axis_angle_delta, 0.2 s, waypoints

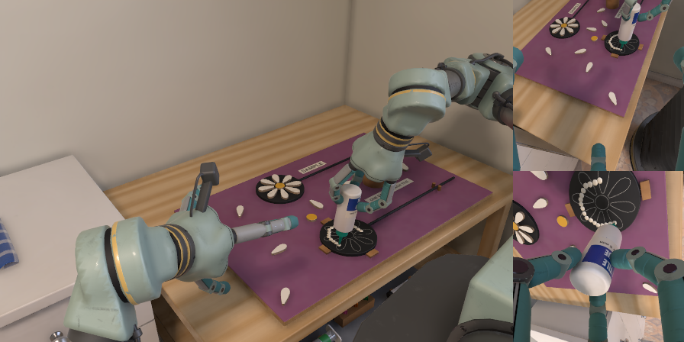R 418 -148 941, 38 3 -92, -54 82 -20, 33, tips 0 -27 146, 19 10 146, -22 12 146. L 416 127 1015, 29 -83 -48, -78 -49 39, 142, tips 0 82 147, 71 -41 147, -71 -41 147. Base. Camera 12 445 1430, 64 -57 -52, -68 -73 -3

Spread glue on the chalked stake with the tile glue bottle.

right position: -1.9 -1.6 0.0; rotation: 0.26 0.97 -0.01 0.1; gripper: 1.9; thumb: 0.0 0.8 -0.3; index: 0.0 -0.1 -0.1; middle: 0.8 -1.0 -0.5
left position: 0.0 0.0 0.0; rotation: 0.38 0.92 -0.05 0.1
base: 0.0 0.0 0.0
